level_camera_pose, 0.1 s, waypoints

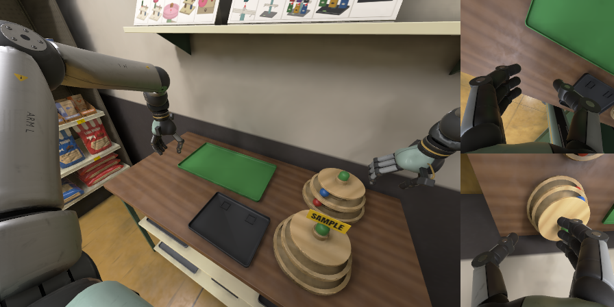R 508 386 372, 1 97 23, -91 -9 41, 67, tips 0 -42 145, 23 41 147, 0 43 146, -23 41 147. L -259 413 583, 0 100 1, 99 0 -14, 55, tips 0 37 144, 23 -35 146, 0 -36 146, -23 -35 146. Base. Camera 607, 0 60 80, 100 0 0
R627596343501597523409491541067t500500500i500500500m500500500r500500500 L435603396500600501599500486055t500500500i500500500m500500500r500500500 B500500500

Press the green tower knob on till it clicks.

R634594331500597524409491540070t500498500i500501500m500501500r500501500 Lm500499500r500501500
